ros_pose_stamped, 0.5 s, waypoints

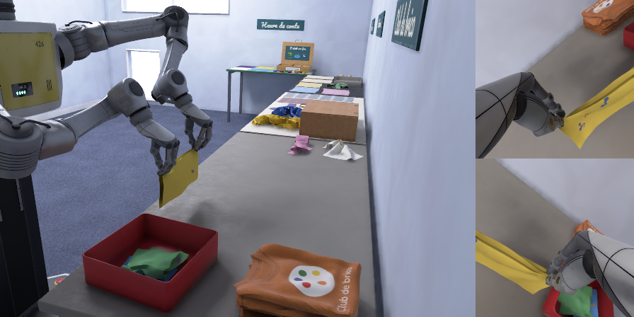R 577 -5 188, -5 0 -100, 100 1 -5, 0, tips 17 41 134, 22 55 135, 3 51 135, -12 50 131. L 575 230 188, -5 0 -100, -100 0 5, 0, tips 17 -40 134, 26 -51 135, 6 -51 135, -12 -52 131. Base. Camera 1094 -924 586, -29 90 -33, 95 32 3
right_pose: {position: {x: 0.5766, y: -0.0046, z: 0.1881}, orientation: {x: -0.705, y: -0.709, z: 0.018, w: 0.018}}
right_gripper: {position: 0.0000}
right_thumb: {thumb_x: 0.0169, thumb_y: 0.0406, thumb_z: 0.1341}
right_index: {index_x: 0.0225, index_y: 0.0551, index_z: 0.1352}
right_middle: {middle_x: 0.0026, middle_y: 0.0506, middle_z: 0.1348}
right_ring: {ring_x: -0.0115, ring_y: 0.0497, ring_z: 0.1308}
left_pose: {position: {x: 0.5750, y: 0.2299, z: 0.1883}, orientation: {x: 0.708, y: -0.706, z: -0.017, w: 0.018}}
left_gripper: {position: 0.0000}
left_thumb: {thumb_x: 0.0167, thumb_y: -0.0397, thumb_z: 0.1344}
left_index: {index_x: 0.0260, index_y: -0.0513, index_z: 0.1348}
left_middle: {middle_x: 0.0064, middle_y: -0.0515, middle_z: 0.1349}
left_ring: {ring_x: -0.0115, ring_y: -0.0515, ring_z: 0.1314}
base: {forward: 0.0000, left: 0.0000, turn_left: 0.000}

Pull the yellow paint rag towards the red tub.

right_pose: {position: {x: 0.4551, y: -0.0035, z: 0.1401}, orientation: {x: -0.701, y: -0.703, z: 0.083, w: 0.084}}
right_thumb: {thumb_x: 0.0209, thumb_y: 0.0724, thumb_z: 0.1191}
right_index: {index_x: 0.0209, index_y: 0.0373, index_z: 0.1269}
right_middle: {middle_x: 0.0054, middle_y: 0.0425, middle_z: 0.1299}
right_ring: {ring_x: -0.0115, ring_y: 0.0520, ring_z: 0.1314}
left_pose: {position: {x: 0.4544, y: 0.2313, z: 0.1403}, orientation: {x: 0.705, y: -0.699, z: -0.084, w: 0.083}}
left_thumb: {thumb_x: 0.0207, thumb_y: -0.0736, thumb_z: 0.1184}
left_index: {index_x: 0.0191, index_y: -0.0336, index_z: 0.1262}
left_middle: {middle_x: 0.0054, middle_y: -0.0431, middle_z: 0.1304}
left_ring: {ring_x: -0.0115, ring_y: -0.0517, ring_z: 0.1313}
base: {forward: 0.0000, left: -0.0001, turn_left: 0.000}
